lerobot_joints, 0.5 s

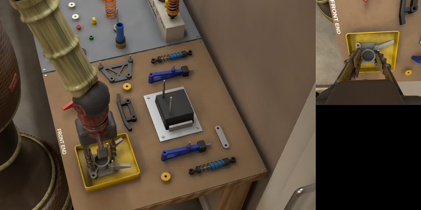R joints 24 24 40 91 2 26 -143, 517 -211 42, 0 1 -100, 89 45 1, 42. Torso joints 341. Camera 738 -822 1191, -7 57 -82, 99 15 2
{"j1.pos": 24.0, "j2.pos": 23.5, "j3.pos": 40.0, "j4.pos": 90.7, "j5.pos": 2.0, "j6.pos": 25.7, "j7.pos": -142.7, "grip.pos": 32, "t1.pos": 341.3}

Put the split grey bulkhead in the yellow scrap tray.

{"j1.pos": 24.0, "j2.pos": 23.8, "j3.pos": 40.1, "j4.pos": 90.5, "j5.pos": 1.7, "j6.pos": 25.4, "j7.pos": -142.3, "grip.pos": 42, "t1.pos": 341.3}
